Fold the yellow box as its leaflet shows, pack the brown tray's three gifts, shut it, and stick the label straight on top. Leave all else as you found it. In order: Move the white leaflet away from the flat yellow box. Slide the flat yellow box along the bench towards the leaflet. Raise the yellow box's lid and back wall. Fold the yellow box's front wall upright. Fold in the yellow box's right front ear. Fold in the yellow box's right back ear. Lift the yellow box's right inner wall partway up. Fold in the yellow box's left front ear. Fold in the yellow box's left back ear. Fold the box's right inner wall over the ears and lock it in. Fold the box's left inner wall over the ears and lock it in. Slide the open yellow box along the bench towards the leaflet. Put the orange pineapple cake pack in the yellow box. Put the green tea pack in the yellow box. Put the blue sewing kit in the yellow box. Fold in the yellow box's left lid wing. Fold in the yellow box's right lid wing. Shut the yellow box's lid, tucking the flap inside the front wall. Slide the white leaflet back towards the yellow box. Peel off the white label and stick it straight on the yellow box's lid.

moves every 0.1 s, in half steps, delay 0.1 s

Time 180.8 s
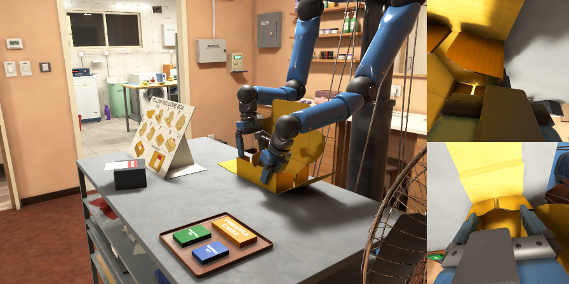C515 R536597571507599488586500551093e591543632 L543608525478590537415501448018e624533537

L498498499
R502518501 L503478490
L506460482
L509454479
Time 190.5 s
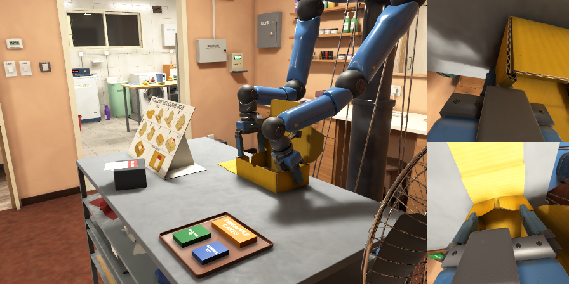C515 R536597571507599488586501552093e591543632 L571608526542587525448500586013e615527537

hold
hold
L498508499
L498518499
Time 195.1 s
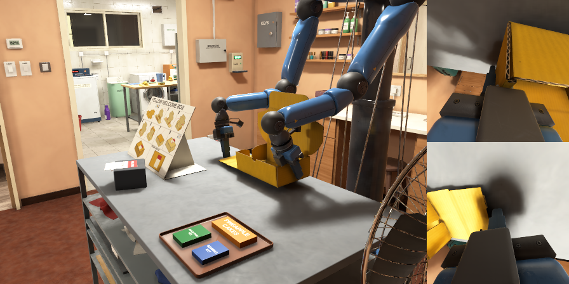C515 R513612607511595470451531581000e584542643 L571603525543587526448500585013e617529538

hold
L502500501
hold
R502500497
R513498487504498495500
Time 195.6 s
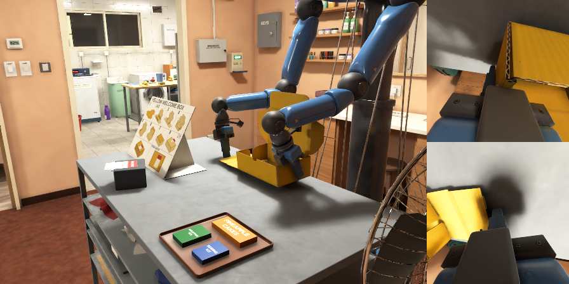C515 R513612607511595470451531581000e584542643 L571603525543587526448500585013e617529538

R523494480506496489500
R519480482502498491500
R510468487495500494500 L500500500
R511468486489498492500 L498508503
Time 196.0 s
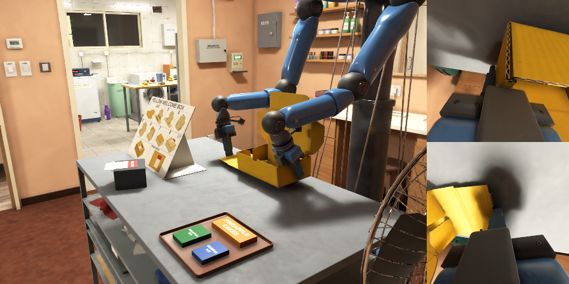C515 R516609604516595472451532581000e583542641 L572603525543586525448501586013e617529538

R513474483483498489500 L496518505
R517476478480500487500 L495522506
R519472472477500487500 L494520505
R523470463476500489500 L495520504
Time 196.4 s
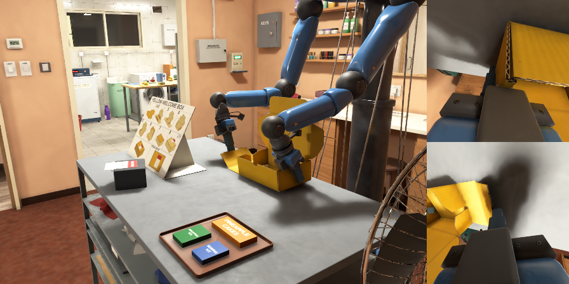C515 R519601600524588459455547576000e583542642 L572608525544586525449501586013e615528537

R528468456476502492520 L499518502
R528462456484504498500 L499512502
R527460458493502500540 L502510501
R527466455497500500540
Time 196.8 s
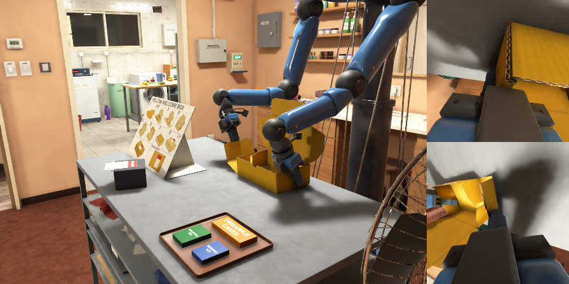C515 R525593591525582449458557570015e587543642 L571610525541588524449500586013e615527537

R525474454500500500540
R525480451504498498540
R526484449510496497500 L502506504
R523490450516494499500
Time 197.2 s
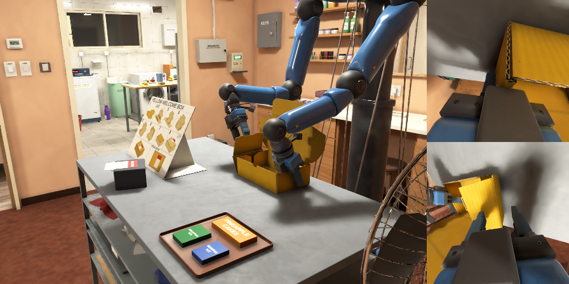C515 R531588582526583451457556571065e589544641 L571610525540588524449500586013e616528537

R520496450519494502500
R520510455524494501500
R519522462530494500496
R514532468534492498500
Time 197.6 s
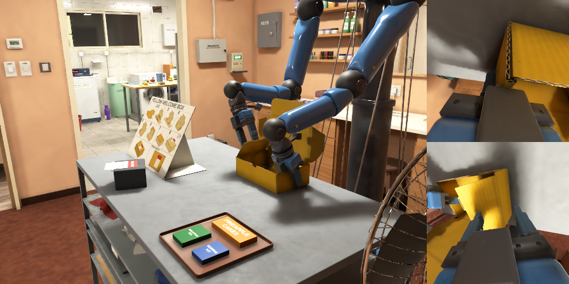C515 R537589571527591470453540579069e586542633 L571610525540588525448500585013e615527537

R512538474535492497487
R509542482535494494500
R507546490533494490495
R508546499531494489500
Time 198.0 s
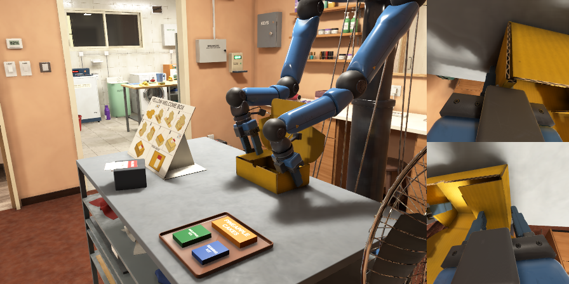C515 R539598566533594497450521584051e579537622 L571610525540588525448500585013e615528537

R510542507530496487495
R511532516527498488500
R514528521524498488500
R511522521520498490500
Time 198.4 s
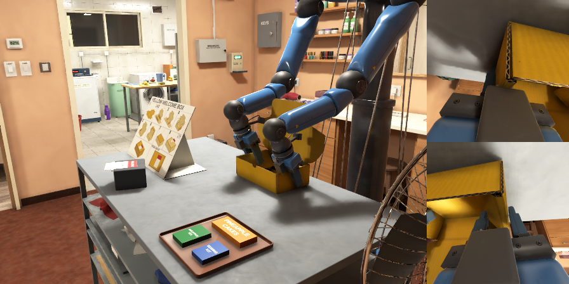C515 R542605569540590515449509586046e574532615 L571611525540588524448500586013e616528537

R510520520516498495496
R506516515513500500500
R500510507507500500467
R494504508
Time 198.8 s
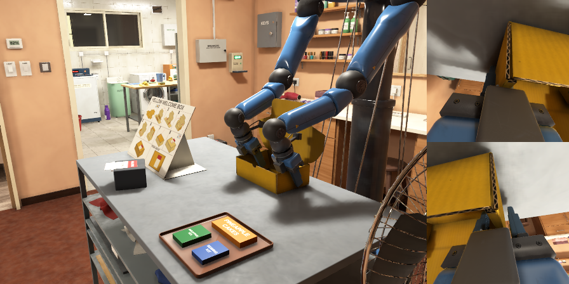C515 R544609573543587525449501586035e571529611 L571610525540588524448500585013e615528537

R492502511
R496502509
R499500502503500502500
R500498500 L508506503
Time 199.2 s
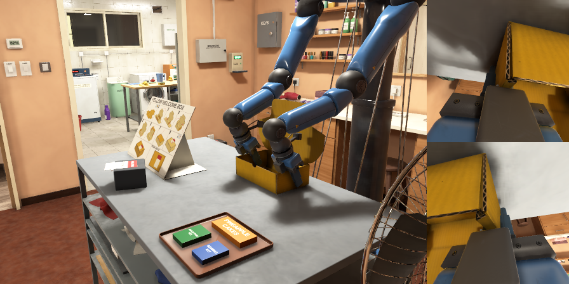C515 R543608574543587525448501586014e570529611 L570611525540588524448500586013e615528537

R499496502
R497498500
hold
hold
R498508499
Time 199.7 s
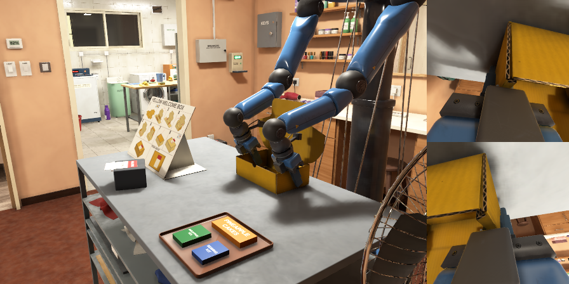C515 R543608574543586526448500586013e571529611 L570611525540588524448500586013e615528537

R500516500
R498522499
R498528499
R498532499
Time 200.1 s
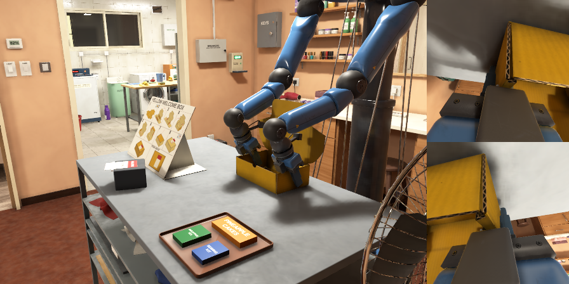C515 R543609574542587526448500586014e570528611 L570611525539589524448500585013e615528537

R500534500
R503530502
hold
R506518502
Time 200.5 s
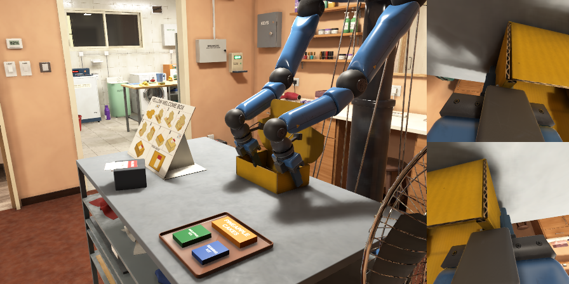C515 R542611574539589525448499585014e571529611 L571611525539589524448500585013e615527537

R506510502504502491490
R506506502
R506502502
hold
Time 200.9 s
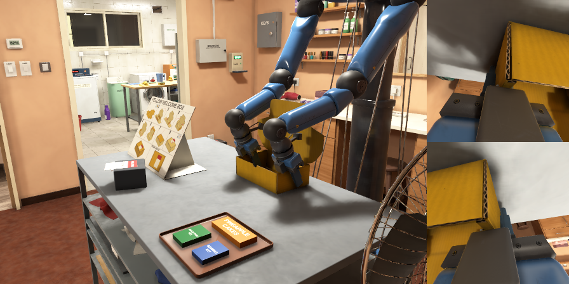C515 R542611574539589525448500585013e571529611 L571611525540588524448500585013e616528537

R504504501
hold
hold
hold
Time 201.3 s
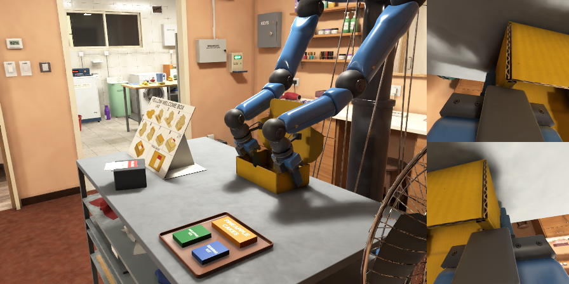C515 R542610574540588525448500586013e571529611 L571610525541588525448500586013e615527537

hold
R503496502 L506496502
R503490502 L506486502
R500490500
L500494500
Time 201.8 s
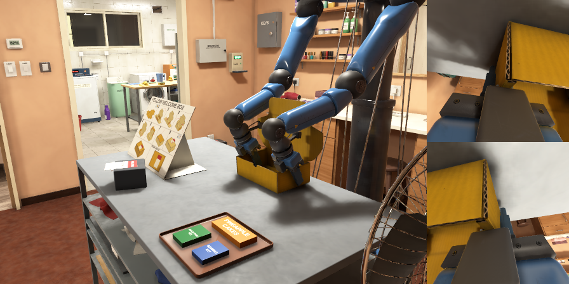C515 R543609574543587526448500585013e571529611 L571609525543587526448500585013e615528537

hold
hold
hold
B500495500
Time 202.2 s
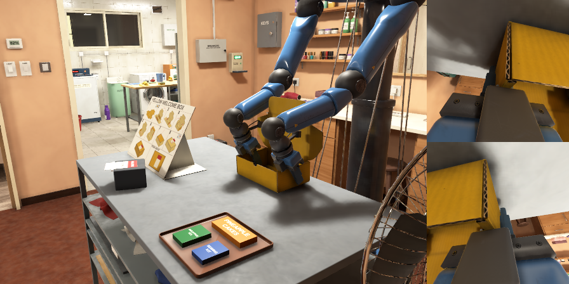C515 R543609574543587526448500586013e571529611 L571608525543587526448500586013e615527537

L500500500 B500485500
B500473501
B500464501
B499456500
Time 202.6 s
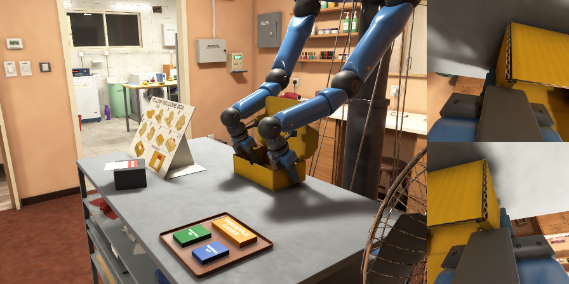C515 R539609580542587526448499585013e568529616 L567609531542587526448499585013e612527542

B499450500
B500445500
B500444501
B499444501
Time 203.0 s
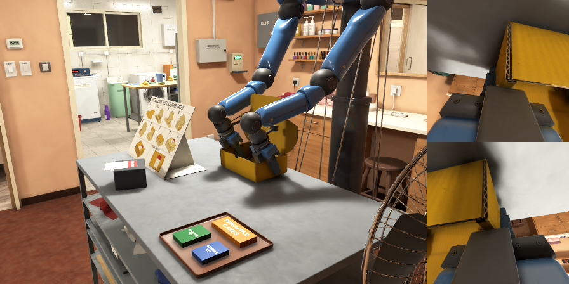C515 R526609601543587526448500585013e556529635 L555608552543587526448500585013e600527561

B499447500
B500451500
B500457500
B499465500
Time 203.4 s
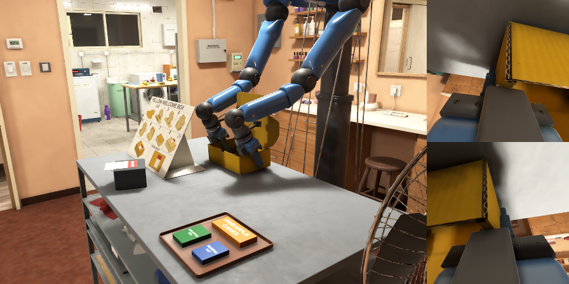C515 R514609620543587526448500585013e544529655 L542608572543587526448500585013e588527581

B499474501
B500484501
hold
hold
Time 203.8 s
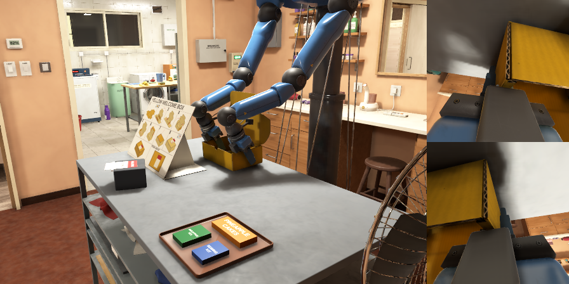C515 R509609629543587526448501585013e537529665 L537608580543587526448501585013e581527592

L504500495
hold
hold
hold
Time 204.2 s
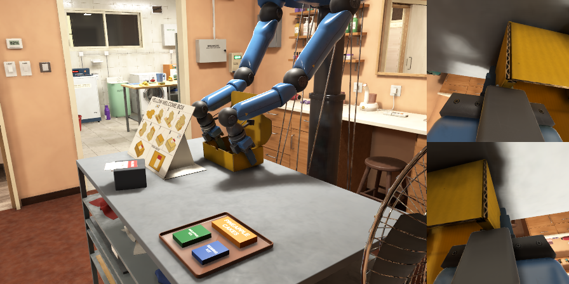C515 R509609627542587526448500585013e537529665 L538609579543587526448500585013e582528591

R500508503500500500500 L499506502
R500514500500500500521 L501514498500500500521
R501508498 L501510498
hold
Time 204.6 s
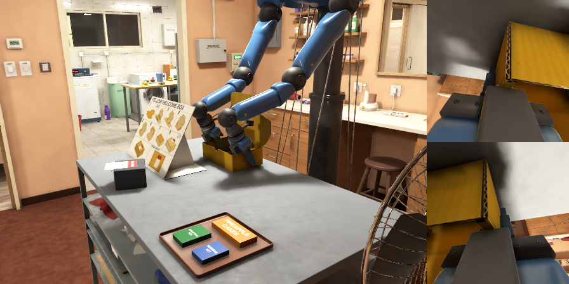C515 R509610628542587526448500585013e537529665 L537610580542587526448500585013e581527591

hold
hold
hold
hold
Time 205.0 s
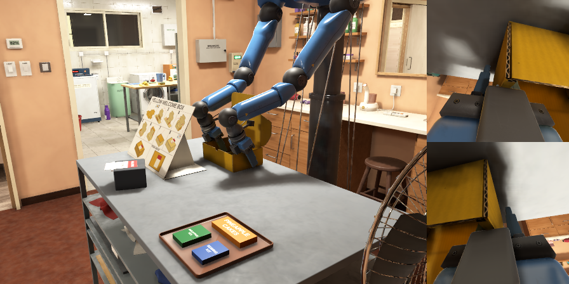C515 R509610628541588525448500585034e537529665 L538610580541587525448500585034e581527591

hold
R483482492492500504500 L486478492500500510500
R465456483481500511500 L469452484497500523500
R459438484473502515500 L466438479498498532500
R460430487468504516500 L469430478502496537500
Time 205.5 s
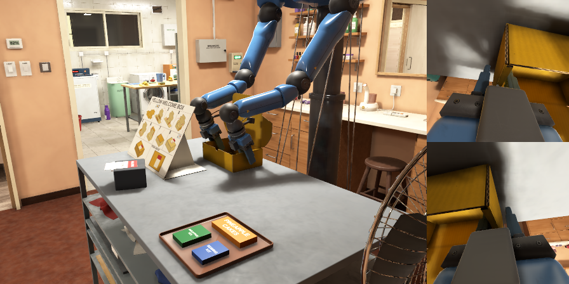C515 R505606626537591518448504585034e539532669 L534605577533591524448497585034e586531593

R459424488461504515500 L471424472504496541500
R458422495459504517500 L476424462503492542532
R476430524472504526500 L504440432492470527500
R497438553486504535500 L533458404482448507500
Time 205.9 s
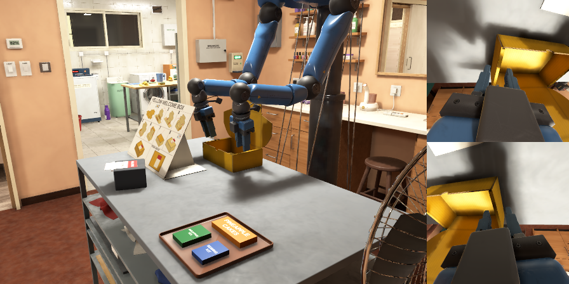C515 R495589624525596490449521583034e544537678 L528589571503597526448479583034e596536593

R507438566492502540500 L546464391477440497500
R509434570494502541500 L551462388475436496500
R508432572494502541500 L554462387474436498500
R505430569494502538500 L554462387475438496500
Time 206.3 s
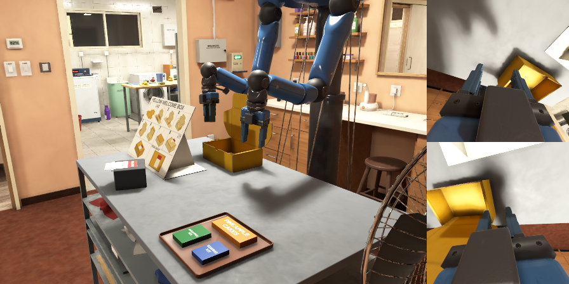C515 R496573639492598481445512583034e563545695 L538579545493600506414491550066e604538589

R503430568496502535500 L552460386475440493500
R501432564497502533500 L552458386475442490500
R501456541499502522500 L554456387476442489500
R501484516 L555454389476444489500
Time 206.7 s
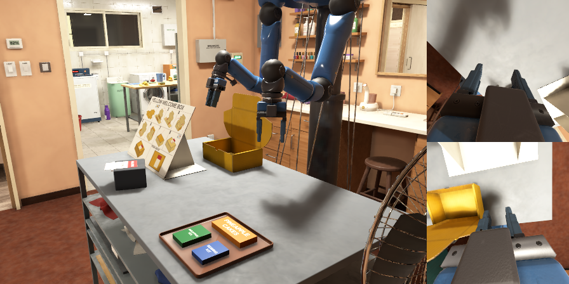C515 R496559652469592478445502583034e573546701 L548571523498599488401500514066e604536583

L554454390476444489500
L554452390476442489500
L556450391476440489500
L557448393476436489500
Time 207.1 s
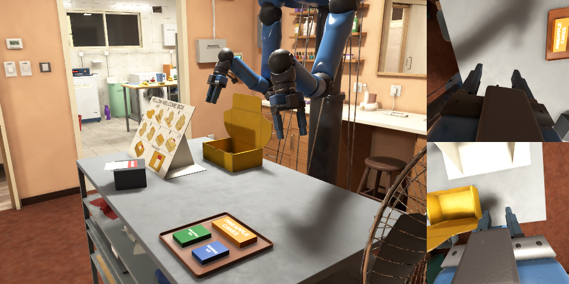C515 R496557653466591478445500583034e574546702 L561561499515595473405507469066e600530573

L559444397477434487500
L560442402478432486500
L556448411480436487500
L547454423481442488500
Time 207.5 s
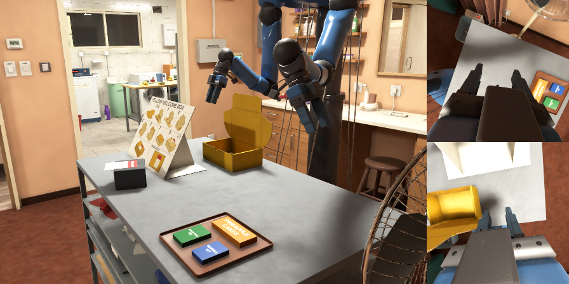C515 R496557654466591478445500583034e574546702 L574549476538588472433506426066e595517557

L538460438483452489500
L521476466489474494500
L505490491
hold
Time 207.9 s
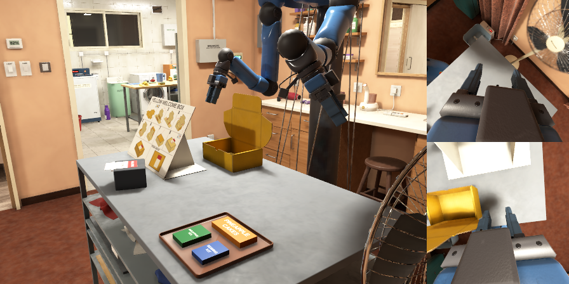C515 R496557653466591478445500583034e574546702 L582542462553582478462500407066e592500544

L499498502500500500500
hold
hold
hold
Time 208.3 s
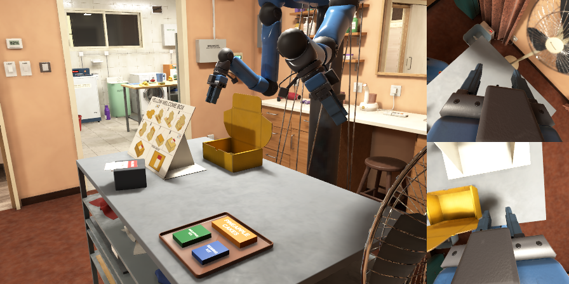C515 R496557654466591478445500583034e574546702 L582541463553582478462500407066e592500544

hold
B499503498
B498508492
B497514485
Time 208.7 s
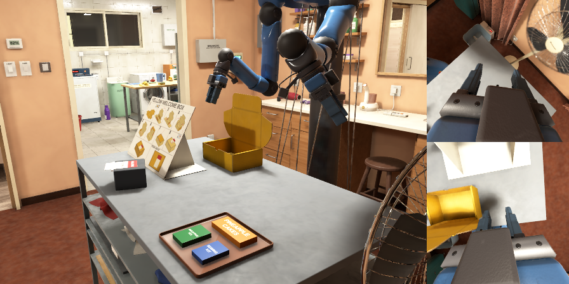C515 R496557654466591478445500584034e575546702 L582542462553582478462500408066e592500544

B495520478
B493526472
B492531466
B491535460
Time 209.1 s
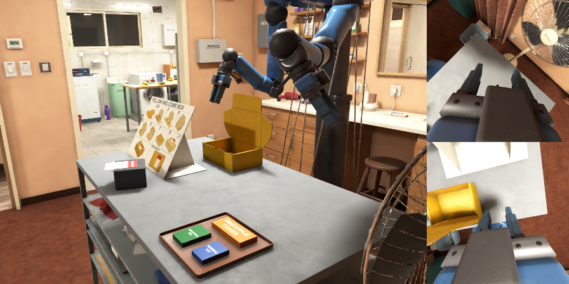C515 R502558656465591480451500587034e583546699 L574541460552582474456500410066e590500540

B490540455
B490543452
B490546449
B489547447
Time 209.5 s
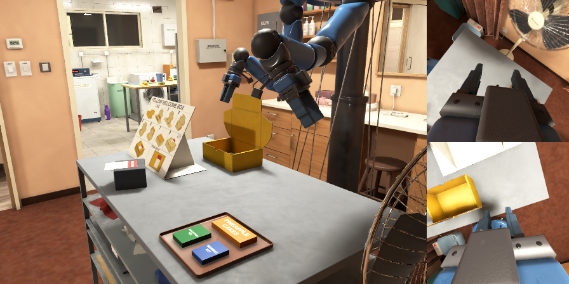C515 R515557659462591485463500593034e601546691 L560541455548582468444500417066e586500532

B489548447
B489548447
B489547448
B489545450
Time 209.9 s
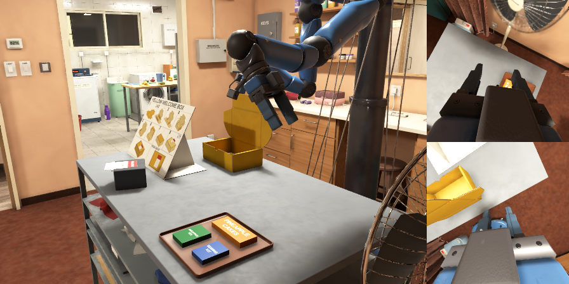C515 R530557661460591492479500598034e620546678 L541542452542582460431500427066e579500524

B490542453
B491539457
B492534462
B493529467
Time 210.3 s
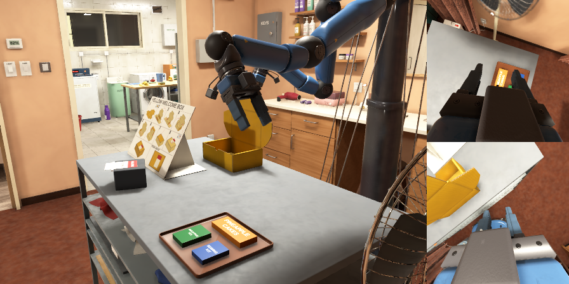C515 R545557660459591498495500600034e638546661 L522542452535582454421500439066e570500516

B494524473
B495518480
B497511487
B498505494
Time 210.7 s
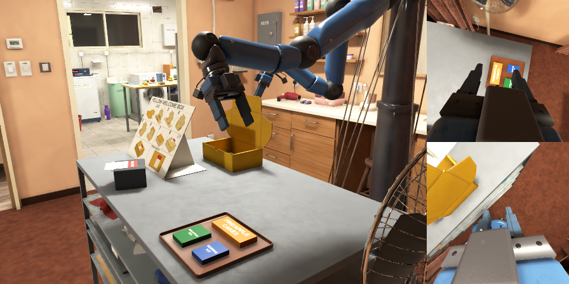C515 R551557658459591501502500600034e643546654 L513542453531582452416500446066e567500514

hold
hold
hold
hold
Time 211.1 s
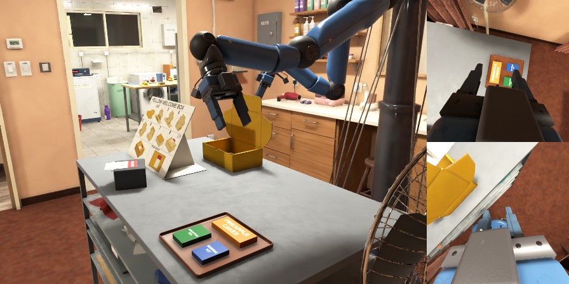C515 R552557659459591501503500600034e644546654 L512541454531582451416500446066e567500514

hold
hold
R500504500 L500504500
R500512502e500512500 L500510502e500512500
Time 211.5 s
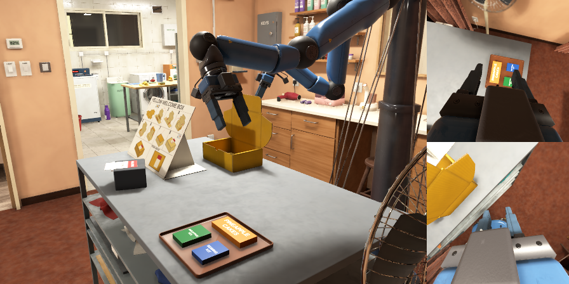C515 R552557659459591501503500600034e644546654 L512542453531582451416500446066e567500514

R502522502e498526500 L500520502e500526500
R500530500e498536500 L500532500e500536500
R500540500e500538500 L500540500e500540500
R500548500e506540500 L500548498e500542500
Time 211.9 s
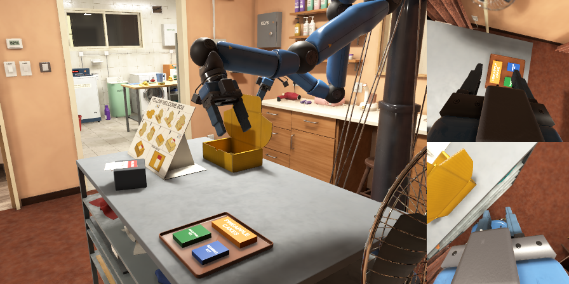C515 R552562659459591501503500600034e644551654 L512546454531582451416500446066e567504514

R500550498e506540500 L500550500e500542500
R500544500e504540500 L502544500e500540500
R502538500e500540500 L500536500e500540500
R502540500e500542500 L500540500e500542500
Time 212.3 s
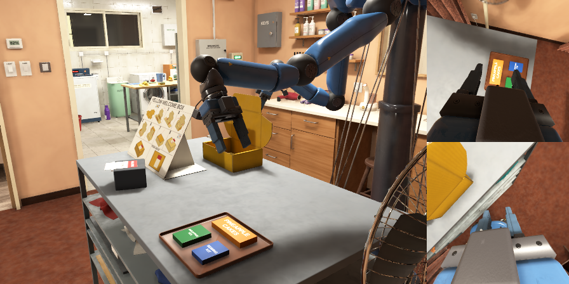C515 R552574659459591501503500600034e645562654 L512558453531582451416500446066e567516514

R500542500e500542500 L500542500e500542500
R498542500e500540500 L500542500e500542500
R500538500e498540500 L500538500e500540500
R500538500e500540500 L502540500e500542500
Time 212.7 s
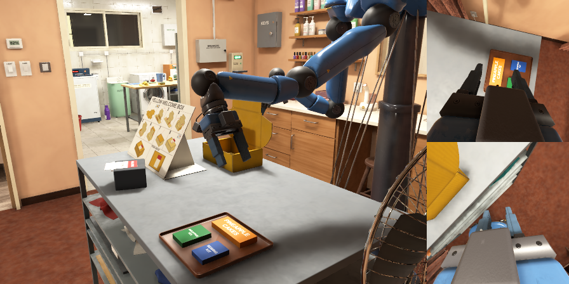C515 R552583659459591501503500600034e645569654 L512567453531582451416500446066e567523514

R500536500e498540500 L502538500e500540500
R500538500e500540500 L500538500e500540500
R500540500e500540500 L500538500e500540500
R502540500e500540500 L500540500e500540500
